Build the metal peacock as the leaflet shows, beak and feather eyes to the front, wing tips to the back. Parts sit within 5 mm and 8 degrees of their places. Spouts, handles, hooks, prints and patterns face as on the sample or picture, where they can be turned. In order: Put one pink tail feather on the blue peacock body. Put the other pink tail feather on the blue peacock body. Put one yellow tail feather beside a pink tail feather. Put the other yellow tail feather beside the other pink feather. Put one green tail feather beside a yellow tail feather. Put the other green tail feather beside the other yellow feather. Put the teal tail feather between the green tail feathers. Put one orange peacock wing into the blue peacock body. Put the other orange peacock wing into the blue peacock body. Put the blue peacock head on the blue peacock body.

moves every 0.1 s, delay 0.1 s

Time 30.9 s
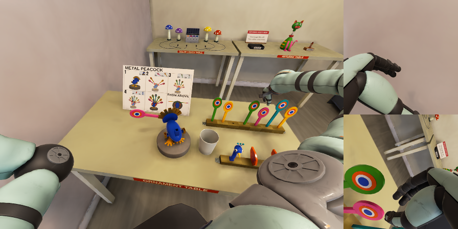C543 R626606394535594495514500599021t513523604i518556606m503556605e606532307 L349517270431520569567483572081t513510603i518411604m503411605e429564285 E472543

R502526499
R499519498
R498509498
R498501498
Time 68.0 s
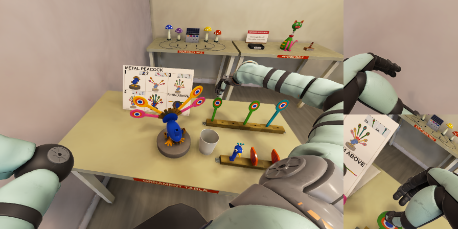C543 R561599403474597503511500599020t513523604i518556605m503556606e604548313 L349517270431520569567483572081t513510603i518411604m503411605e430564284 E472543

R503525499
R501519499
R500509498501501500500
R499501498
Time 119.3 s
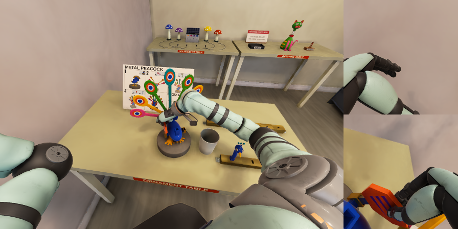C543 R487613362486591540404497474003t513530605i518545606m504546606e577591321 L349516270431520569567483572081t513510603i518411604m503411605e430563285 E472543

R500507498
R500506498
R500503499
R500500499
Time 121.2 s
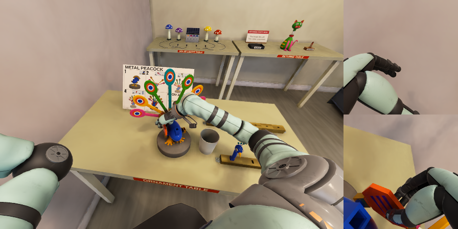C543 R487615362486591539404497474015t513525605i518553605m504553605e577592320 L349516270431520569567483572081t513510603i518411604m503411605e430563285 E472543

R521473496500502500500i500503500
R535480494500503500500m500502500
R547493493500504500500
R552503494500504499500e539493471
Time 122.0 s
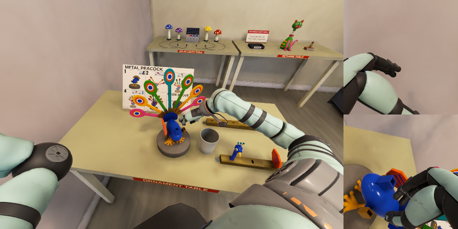C543 R521610359491591541401497483020t513523605i518556605m504556605e604583300 L349516270431519569567483572081t513510603i518411604m503411605e429563285 E472543

R553511495500505499500e522497461
R553512495500505499500e518499462
R553512495500505499500e514500464
R554512495500505499500e511501465
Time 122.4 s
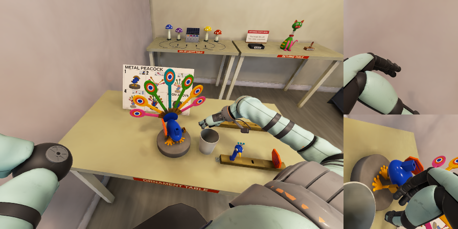C543 R544615357493591541401497490021t513523605i518556605m504556605e613582284 L349516270431520569567483572081t513510603i518411604m503411605e429563285 E472543

R554512493500505499500e508502467
R553512492500505499500e506502468
R553512490500505499500e504502470
R553511488500505499500
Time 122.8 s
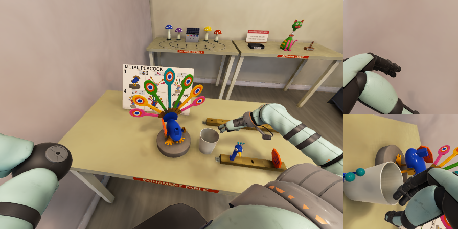C543 R567620355497591542400498497021t513523605i518556605m504556605e615583270 L349516270431520569567483572081t513510603i518411604m503411605e429563285 E472543

R552511487500505499500
R552511485500505498500
R551511483500504498500
R551511480500505499500
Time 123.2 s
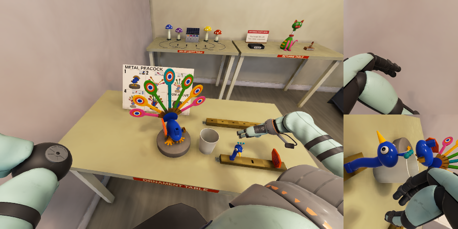C543 R590626350500591542400499503021t513523605i518556605m504556605e616583260 L349516270431520569567483572081t513510603i518411604m503411605e429563285 E472543

R550510478500505499500
R548510476500505499500
R547510473500505499500
R541512475500504499500
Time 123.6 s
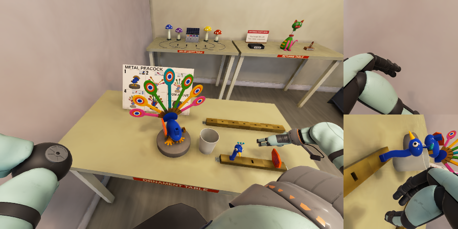C543 R612630340504591542401499510021t513523605i518556605m504556605e615583252 L349516270431519569567483572081t513510603i518411604m503411605e429563285 E472543

R531517479500503499500
R519521486
R508521493499501499500
R501514498
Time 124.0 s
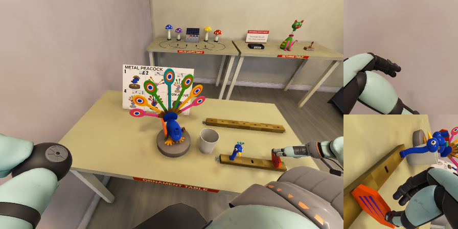C543 R623637333505590542401499513021t513523605i518556605m504556605e614585250 L349516270431519569567483572081t513510603i518411604m503411605e429563285 E472543

hold
R498500500
hold
hold
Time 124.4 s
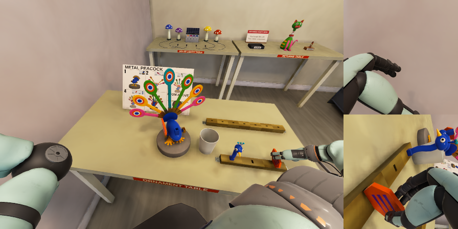C543 R624641333506591542401500514021t513523605i518556605m504556605e613587251 L349516270431519569567483572081t513510603i518411604m503411605e429563285 E472543

hold
hold
hold
R499498500
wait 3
Rt500506500i500495500m500495500
hold
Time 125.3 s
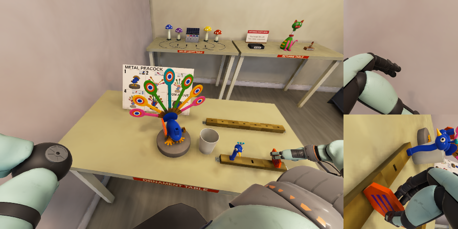C543 R624641333506591541401500514020t513523605i518556605m504556605e613587251 L349516270431519569567483572081t513510603i518411604m503411605e429563285 E472543

Rt500506500i500495500m500495500
Rt500506500i500494500m500494500
Rt500505500i500495500m500495500
Rt500506500i500494500m500494500
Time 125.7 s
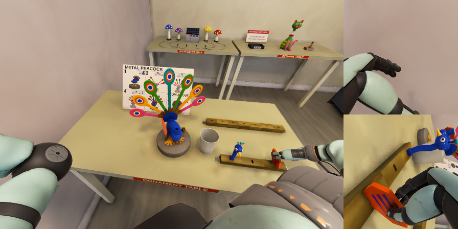C543 R624641333506591541401500514008t513530605i518550606m504550606e613587251 L349516270431519569567483572081t513510603i518411604m503411605e429563285 E472543

Rt500504498i500497499m500499499
Rt501509496i499495497m500498498
Rt502514494i499493496m500497497
Rt502515495i499492497m500496498
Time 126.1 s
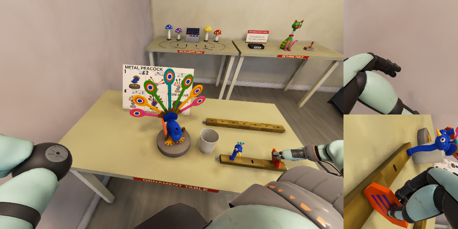C543 R624641333506591541401500514005t513531605i518548606m503548606e613587251 L349516270431519569567483572081t513510603i518411604m503411605e429563285 E472543

R499494499t501513495
R499487499
R497480500m500495498
R494475501
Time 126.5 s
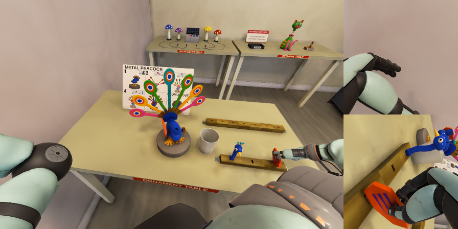C543 R623638333506591541401500514003t513532604i517548606m503548605e614585250 L349516270431519569567483572081t513510603i518411604m503411605e429563285 E472543

R484475506501498500500
R469479512500496500500
R458481517500495501500
R455482520500495501500
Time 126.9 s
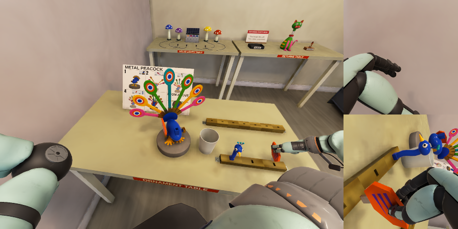C543 R614629337505591542401501510003t513532604i517548606m503548605e616581251 L349516270430519569567483572081t513510603i518411604m503411605e429563285 E472543

R455482521500495500500
R455481520500494500500
R455480520500494501500
R455480520501495501500
